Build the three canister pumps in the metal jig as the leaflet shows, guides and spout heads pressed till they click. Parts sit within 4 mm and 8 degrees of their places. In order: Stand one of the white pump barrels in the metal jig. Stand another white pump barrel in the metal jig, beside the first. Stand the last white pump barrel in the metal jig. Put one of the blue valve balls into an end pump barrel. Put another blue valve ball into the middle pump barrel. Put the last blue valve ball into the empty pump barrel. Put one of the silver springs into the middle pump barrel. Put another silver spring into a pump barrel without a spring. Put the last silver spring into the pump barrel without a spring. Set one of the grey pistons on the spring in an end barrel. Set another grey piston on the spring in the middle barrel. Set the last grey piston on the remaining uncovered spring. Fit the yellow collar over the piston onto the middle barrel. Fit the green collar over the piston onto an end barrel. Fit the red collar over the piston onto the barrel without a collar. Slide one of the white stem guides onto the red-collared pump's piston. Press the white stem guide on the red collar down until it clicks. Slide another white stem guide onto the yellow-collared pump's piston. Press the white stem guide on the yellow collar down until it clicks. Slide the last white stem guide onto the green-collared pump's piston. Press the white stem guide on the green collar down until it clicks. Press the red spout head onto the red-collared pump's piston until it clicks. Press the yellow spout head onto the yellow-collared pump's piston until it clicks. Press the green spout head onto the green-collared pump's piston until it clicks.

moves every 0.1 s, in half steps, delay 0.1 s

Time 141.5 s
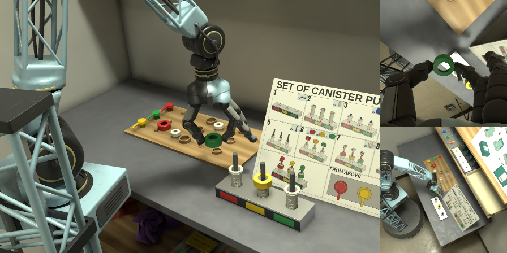C528 R503652514501600501600499501042t500466676i530595677m500532678r470606672e433499475

R569482406498508499500
R579486416498508499500
R592490426498510499500
R601494434498510499500
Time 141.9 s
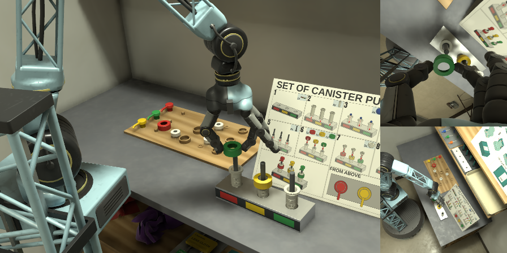C528 R517648495501600501600499495042t500466676i530595677m500532678r470606672e438500473

R604496439498508499500e570520496
R599498443498506499500e569522493
R593502446498506499500
R576506457498506499500
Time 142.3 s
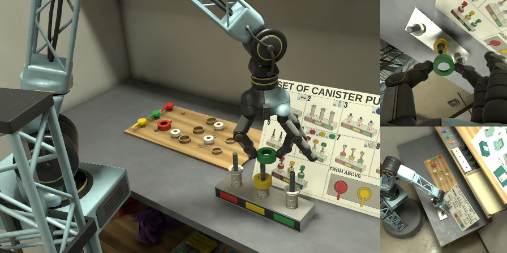C528 R537647483500600500599500490042t500466676i530595677m500532678r470606672e452504472

R552508472
R527508484499504497500
hold
hold
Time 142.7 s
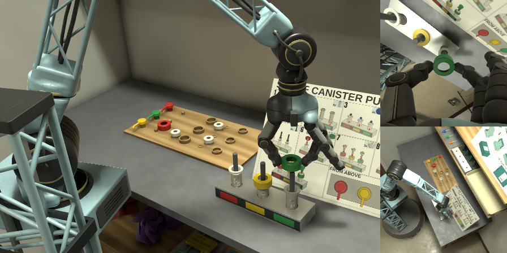C528 R547649478501600500599499487042t500466676i530595677m500532678r470606672e458507472

hold
hold
R499506502
R499516502
